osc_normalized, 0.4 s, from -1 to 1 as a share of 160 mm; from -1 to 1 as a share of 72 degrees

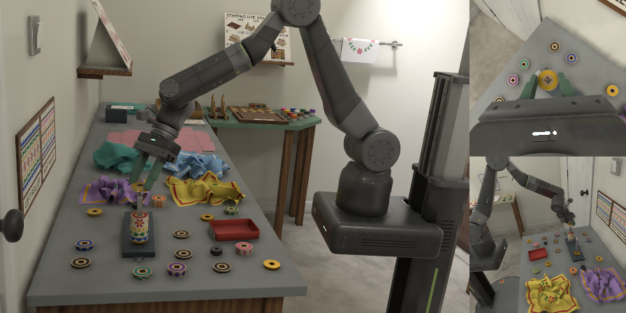R 667 113 180, 35 42 -84, 77 -64 0, 43. Base. Camera 530 1231 592, -8 -96 -28, -100 6 8

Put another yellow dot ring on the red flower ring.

[-0.001, 0.003, -0.198, 0.000, 0.000, 0.000, 0.41, 0.000, 0.000, 0.000]
